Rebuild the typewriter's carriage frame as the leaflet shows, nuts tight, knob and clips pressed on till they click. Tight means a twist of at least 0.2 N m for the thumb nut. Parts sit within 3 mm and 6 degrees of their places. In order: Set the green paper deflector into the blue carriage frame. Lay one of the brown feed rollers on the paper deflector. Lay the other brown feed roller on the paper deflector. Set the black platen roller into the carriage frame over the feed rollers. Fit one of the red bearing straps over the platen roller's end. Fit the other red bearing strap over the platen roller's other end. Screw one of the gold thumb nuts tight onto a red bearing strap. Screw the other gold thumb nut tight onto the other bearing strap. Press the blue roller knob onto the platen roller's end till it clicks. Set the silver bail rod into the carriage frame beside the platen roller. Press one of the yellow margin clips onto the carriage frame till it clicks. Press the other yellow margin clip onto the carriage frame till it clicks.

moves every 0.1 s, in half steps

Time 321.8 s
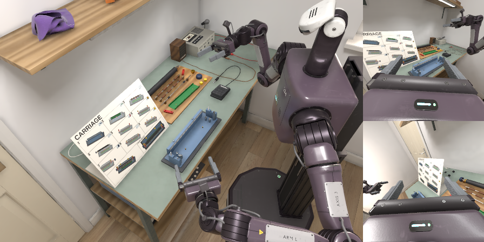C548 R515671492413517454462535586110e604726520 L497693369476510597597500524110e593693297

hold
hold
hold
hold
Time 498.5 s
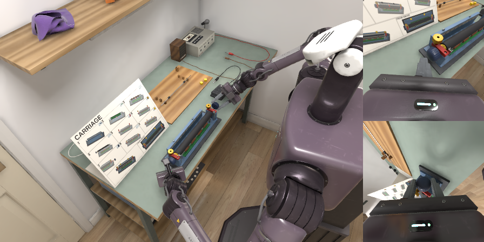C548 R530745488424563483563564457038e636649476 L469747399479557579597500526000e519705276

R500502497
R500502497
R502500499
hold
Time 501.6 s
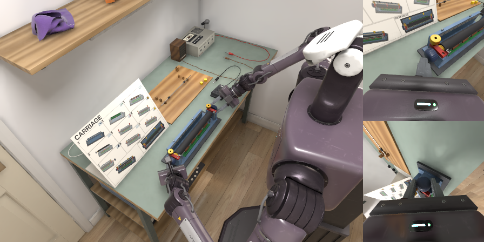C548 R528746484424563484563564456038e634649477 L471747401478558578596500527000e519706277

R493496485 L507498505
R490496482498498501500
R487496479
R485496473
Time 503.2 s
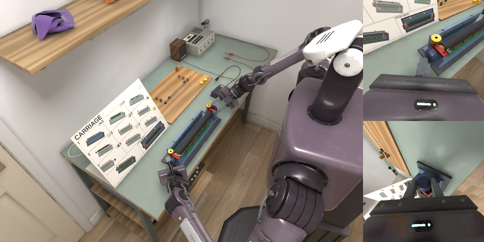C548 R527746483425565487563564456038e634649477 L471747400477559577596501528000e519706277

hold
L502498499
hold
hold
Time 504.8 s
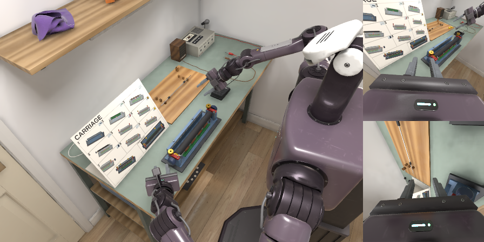C548 R511732506428569507560568457048e628649480 L467711376488540591599498515039e520687254

R424522571520518496500 L496432425520510502540
R425526569520518496500 L496432425520512502533
R424528568519518494500 L496432425518512503500e531454463
R424528568519518494500 L496432425517510501500e536478474
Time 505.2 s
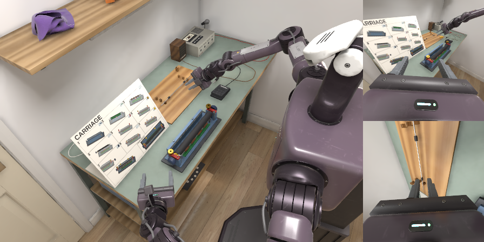C548 R493738522432569526557571459019e607651485 L466696360495528596600498506080e527673243

R425528569519518494500 L495432423518510500500
R437524559517516496500 L495432423520510502500
R459518541513512497500 L493432421520510502500
R478508524509506498500 L497438429517510501500
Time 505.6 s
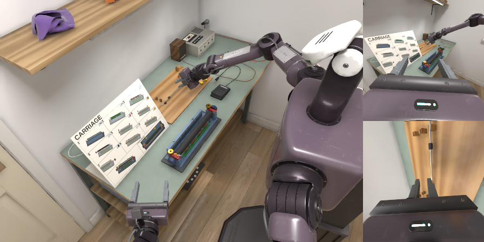C548 R481743533438567540555574462019e587656483 L465681343503514599600499497080e535674240

R489504512504504499500 L499452446513506502500
R495502507 L500470466510504502500
R498502504 L500488484
hold
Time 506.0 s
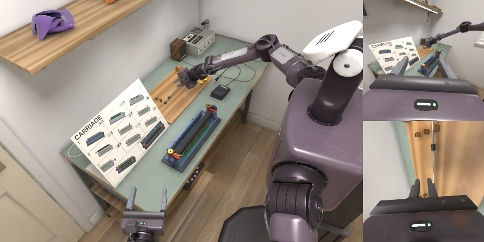C548 R479743535439567542555574462019e583657483 L465676337506509599600500494080e536674240

hold
R503498500
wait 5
L503498500
hold
L503500500
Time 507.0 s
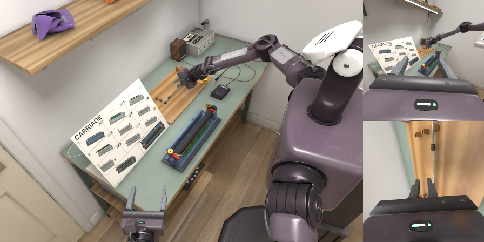C548 R479743535439567542555574462019e583657482 L465676337505509599600500495080e536674240

hold
hold
R503464500
R503432500
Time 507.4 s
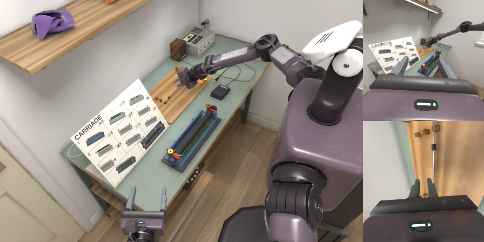C548 R479741535439567542555574462019e585656483 L464676338505509599600500495080e536674240

R503420497
R503422497502500499500e512466505
R500422500
R500428500
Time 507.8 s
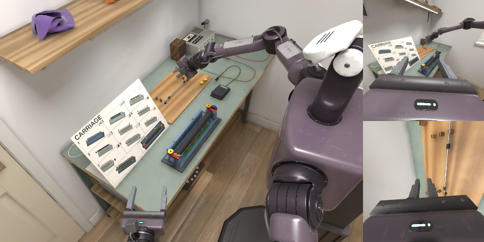C548 R479723535439567542555574462019e590648484 L465676338505509599600500495080e536674240

R502456499
R502484499
hold
hold
hold
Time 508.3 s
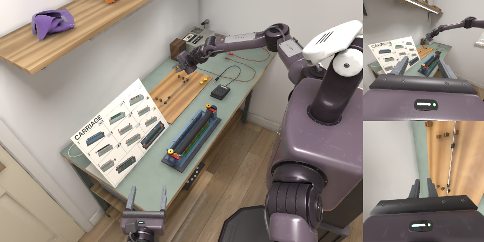C548 R479718535439567542555574462019e591647485 L464676338505509599600500495080e536674240

hold
R504500499
hold
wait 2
B500498501
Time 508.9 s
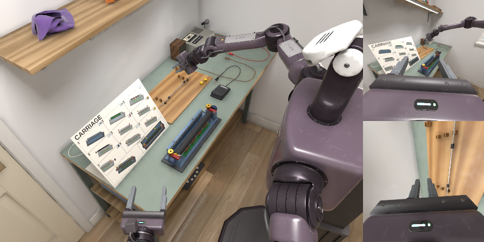C548 R480718535439567542555574462019e591647485 L465676338505509599600500495080e536674240

B500493502
B500486504
B500478506
B500471509
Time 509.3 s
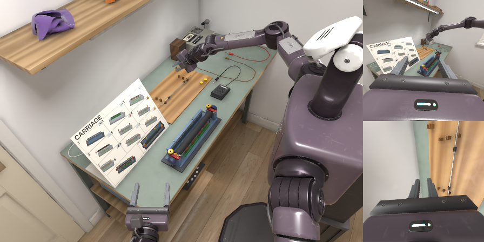C548 R479718539438567541556574463019e592647490 L467676342504509600600500496080e540674244

B500464511
B500458513
B500453514
B501448515
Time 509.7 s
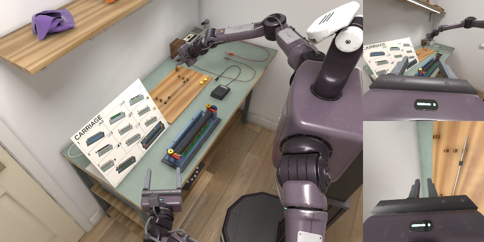C548 R480718553437567539557574465019e594647506 L476676355500509600600500500080e552674259

B501444517
B501440518
B501438519
B501436520
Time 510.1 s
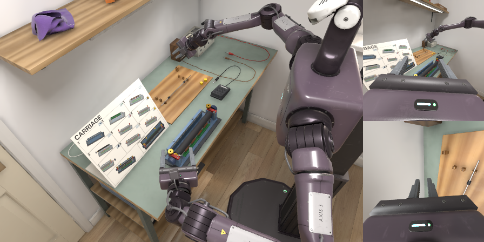C548 R479718571435567535559574469019e595647530 L486676373494509599600500506080e567674281

B501434520
B500434520
B500435520
B501436519
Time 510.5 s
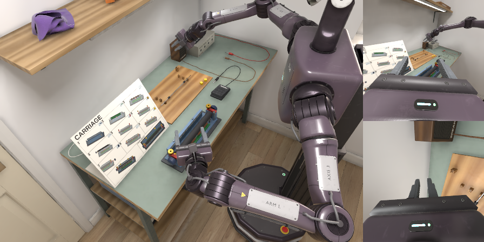C548 R477718591432567531561574472019e596647557 L497676394488509599599500512080e583674307

L503498497 B501438518
B501442518
B501446517
B501450515
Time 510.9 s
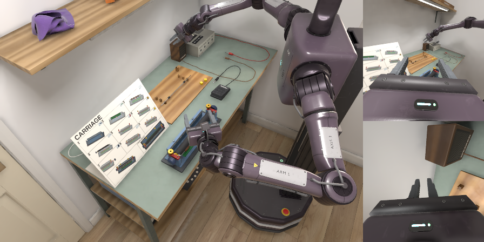C548 R474718608431567527563574476019e594647581 L505676412482509598598500518080e595674331

B500455513
B500461512
B500467510
B500474508
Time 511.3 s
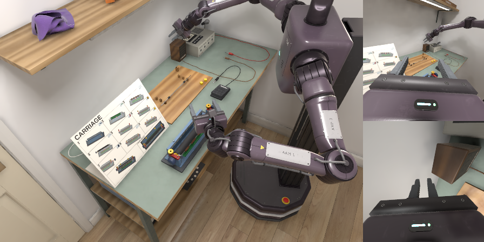C548 R472718619430567525563574478019e593647598 L509676425479509597598500521080e603674347

B500481506
B500489504
B500496501
hold
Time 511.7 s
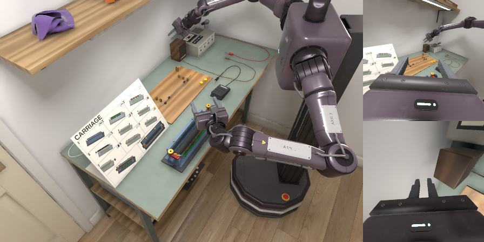C548 R471718622430567524564574478019e592647603 L510676427478509597598500522080e606674352

hold
hold
R503500503
hold
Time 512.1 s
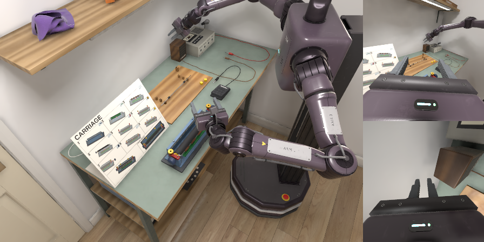C548 R471718621430567524564574479019e592647603 L510676427478509597598500522080e606674352

hold
hold
hold
R502500490503494500500
R503504482507486499500
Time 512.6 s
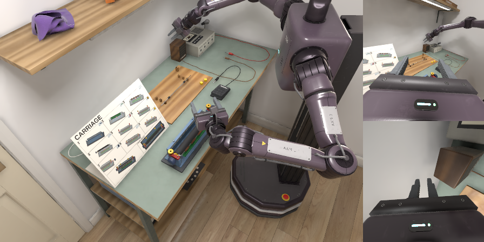C548 R471718620429567523564574480019e592647603 L510676427478509597598500522080e606674352

R506506474511476498500
R505508466514470498500
R504508462516468497500
R506510461516468497500
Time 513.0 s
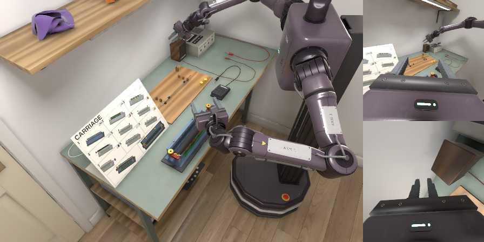C548 R472720614427566515567574502019e594647604 L510676427478509597598500522080e606674352

R506510461514468498500
R506510461514468498500
R507510462517468499500
R507510462517468499500
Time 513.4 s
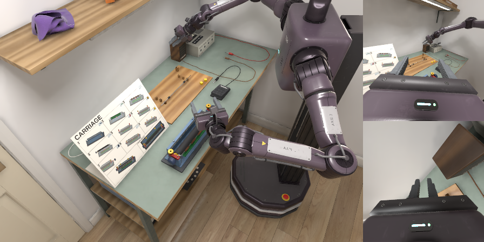C548 R473723605425567505565571528019e595647604 L510676427478509597598500522080e606674352

R506510461514468498500
R506510461514468498500
R507510462516468497500e488490495
R507510462516468497500
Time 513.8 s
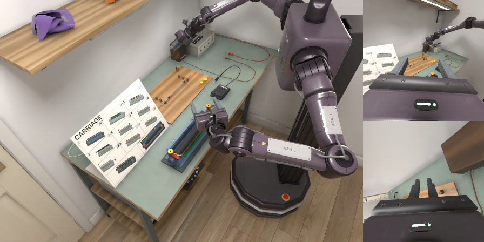C548 R474726596427568494557565551019e594646604 L510676427478509597598500522080e606674352

R507510462514468498500
R509512461514468498500
R507510462514468498500
R507510462516468500500
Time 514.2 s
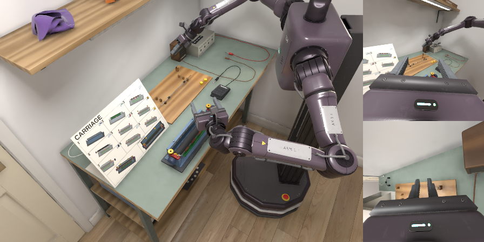C548 R475729588431570484542557570019e592645603 L510676427478509597598500522080e606673352

R507510462515468503500
R507510459514468504500
R509510461514468504500
R509510461514468507500e490510498
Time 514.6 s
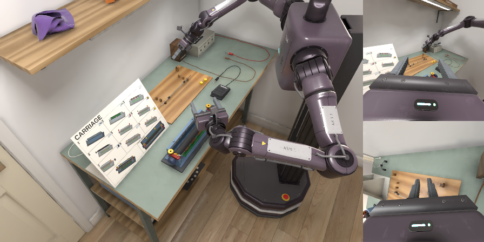C548 R476731579434571476521549585019e589645602 L510676427478509597598500522080e606673352

R506510461512468508500
R507510462511468509500
R507510462510468512500
R509510464512468514500
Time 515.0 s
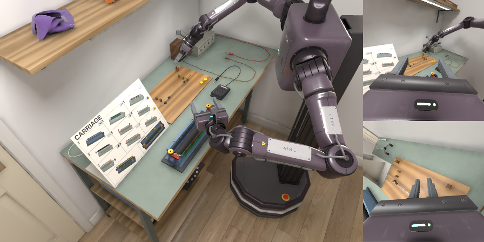C548 R477734571436569466496541591019e588647601 L510676427478509597598500522080e606674352

R507508462512468514500e492514494
R507508462510468512500e489514493
R507510462510470512500
R507508462510470512500
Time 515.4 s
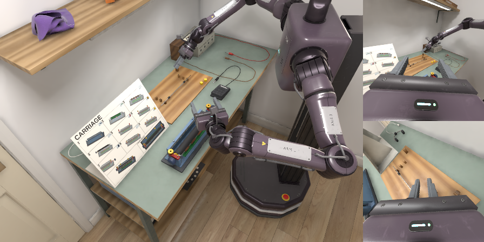C548 R478736562439566457470531590019e586649600 L510676427478509597598500522080e606674352

R510508462510468512500
R509510464510468512500
R509512464509468513500
R509510464509468513500e485516489
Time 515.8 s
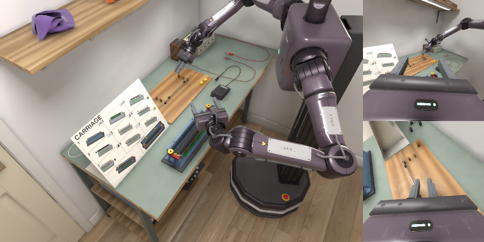C548 R480739554445564447446520582019e582650598 L510676427478509597598500522080e606674352

R509508464512470514500
R510510462512470514500
R510510462510468512500
R508510467510470512500
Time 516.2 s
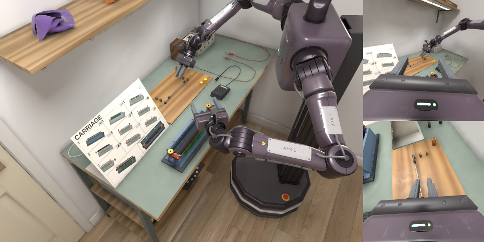C548 R481741546451564441428509569019e579652595 L510676427478509597598500522080e606674352

R506506474508478509500
R504502483505486506500
R503500492503492503500e496510495
R505500496501496502500e499512498
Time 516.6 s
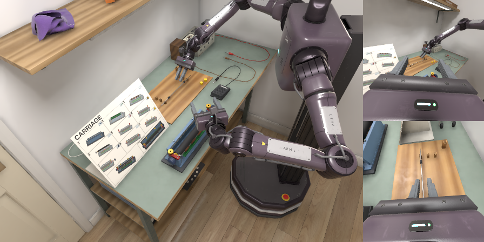C548 R482742541457564437418501557019e576652593 L510676427478509597598500522080e606674352

Re499508498
R503500500500498500500
hold
hold
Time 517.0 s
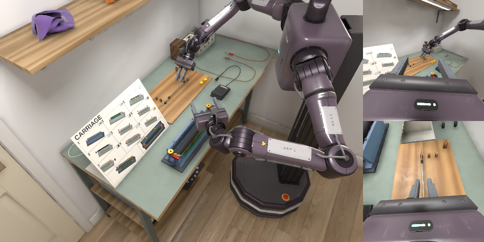C548 R482743541457565437417500556019e576653593 L510676427478509597598500522080e606674352

hold
R483506462
R469514429500500503500
R477512446
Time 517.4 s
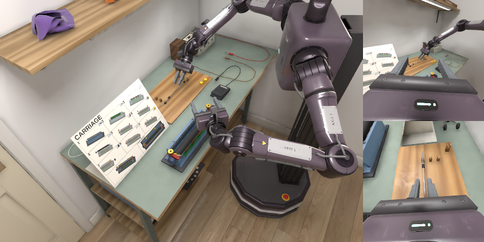C548 R479745533457564436417500556019e572655589 L510676427478509597598500522080e606674352

R493502482
hold
hold
hold
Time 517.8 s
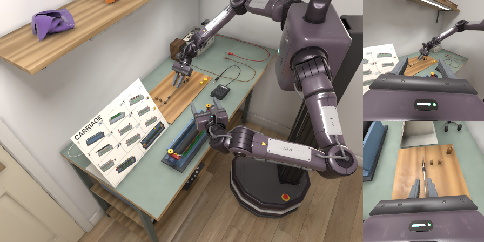C548 R477745531457564437417499556019e571656588 L510676427478509597598500522080e606674352

hold
hold
hold
hold
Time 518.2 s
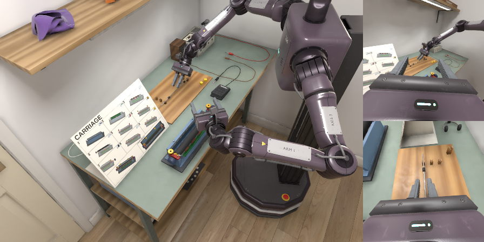C548 R477745531457564437417499556019e571656588 L510676427478509597598500522080e606674352

hold
R503498503
hold
R503498503
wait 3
R503528503499502498500
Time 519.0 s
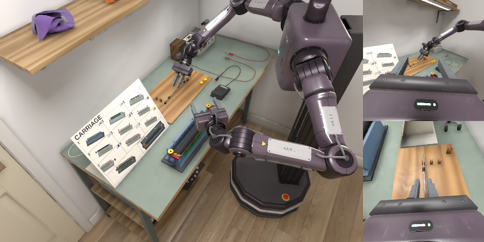C548 R477745531457564437417499556019e571656589 L510676427478509597598500522080e606674352

R504556505499504498500
R505554503
R503534503
R503518500
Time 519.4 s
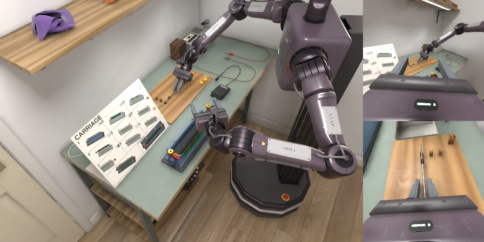C548 R478756532456564437418500557019e570663586 L510676427478509597598500522080e606674352

hold
R501498502
R501498502500500500481
hold
hold
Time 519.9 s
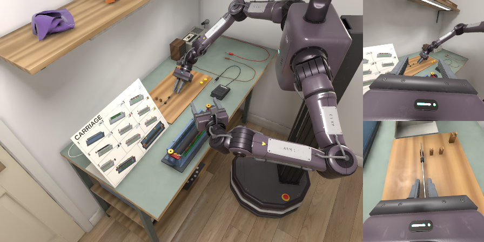C548 R478756532456564437418500557019e569663585 L510676427478509597598500522080e606674352

hold
hold
hold
hold
hold
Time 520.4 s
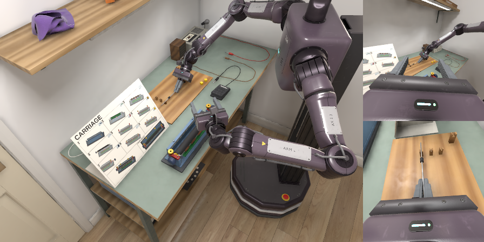C548 R478756532456564437418500557002e569663585 L510676427478509597598500522080e606674352

R503486500
R503470500
R505446493501500502500
R509428479503500503500
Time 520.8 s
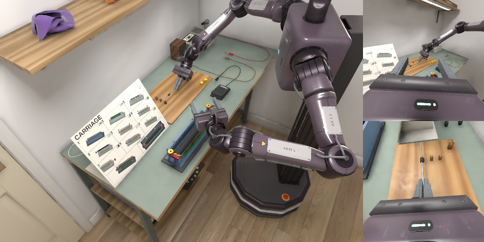C548 R478748530456564437418499557002e571659588 L510676427478509597598500522080e606674352

R516430454504500505500
R522442431506500508500
R526450420506500510500e493472498
R526452417506500510500
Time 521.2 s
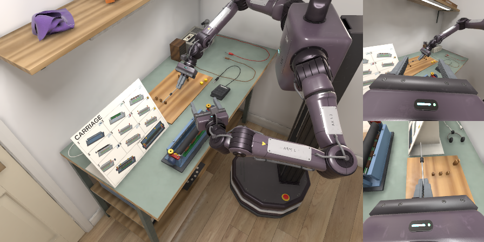C548 R482737517452564440418493557002e572651590 L510676427478509597598500522080e606674352

R528460416506498510500
R530470412508498512500
R531482410508500512500
R531492410508500512500
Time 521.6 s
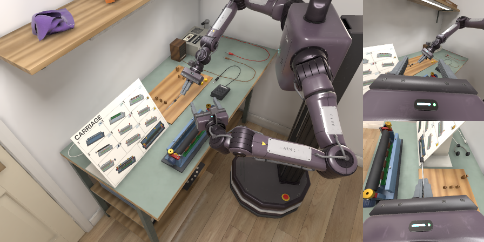C548 R488730497447563444419482556002e568649587 L510676427478509597598500522080e606674352

R530496409508500512500
R531496407508500512500e458506451
R530496409508500512500e458508444
R530498409508500512500e459514440
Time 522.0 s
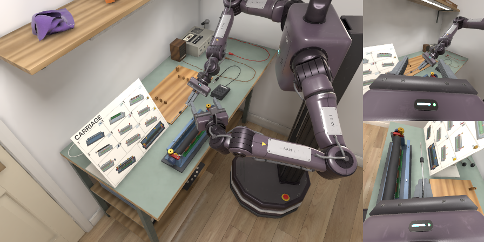C548 R495730474441561448422470554002e560650577 L510676427478509597598500522080e606674352

R531498407508500512500e460514434
R533498409508500512500e462514427
R530496409508500512500
R531498410508500512500
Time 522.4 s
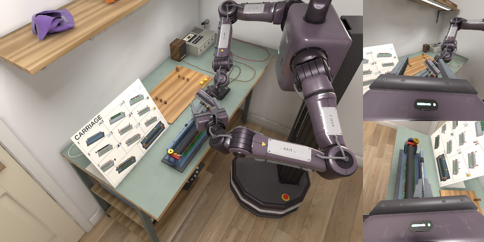C548 R501730453435559452425460552002e552654560 L510676427478509597598500522080e606674352

R531500413508500512500
R526506423506500510500
R518512453504500507500
R508516485
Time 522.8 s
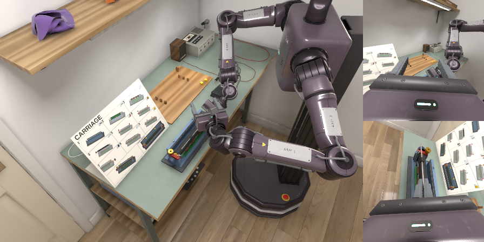C548 R506732439431556454428453550002e548659545 L510676426478509597598500522080e606674352

R501514502500498500500
R501508504
R503504503
hold
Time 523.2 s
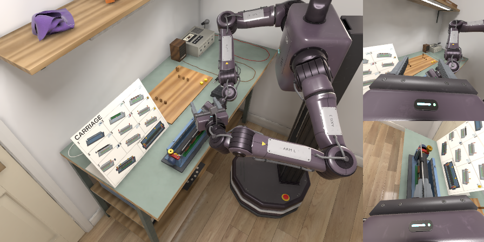C548 R506734439432557454427453550002e548659544 L510676427478509597598500522080e606674352

hold
hold
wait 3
R497482515499500498500
R492470533497500497500
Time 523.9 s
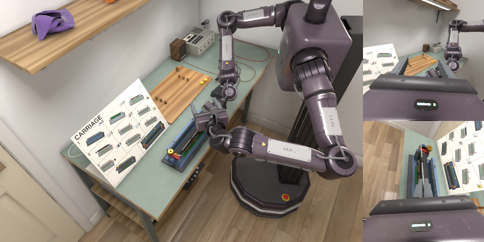C548 R506734440432557454427453550002e548658545 L510676427478509597598500522080e606674352

R485476563494500492500
R476488589492500488500
R472496600492500488500
R472500600492500488500
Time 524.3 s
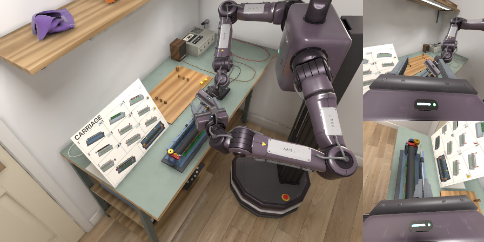C548 R500730458436560451424462552002e552653562 L510676427478509597598500522080e606674352

R473502597491500489500
R473506597491500489500
R474512599492500488500
R472516600492500488500
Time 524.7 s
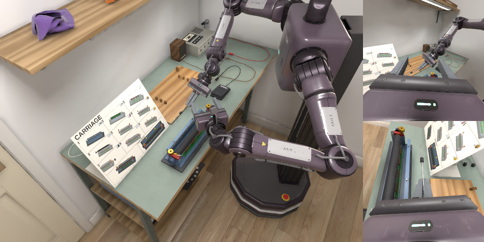C548 R494731479442562447421472554002e561651578 L510676427478509597598500522080e606674352

R471520598492500488500e532494541
R473522597491500487500
R471522596491502489500
R474524596491502489500
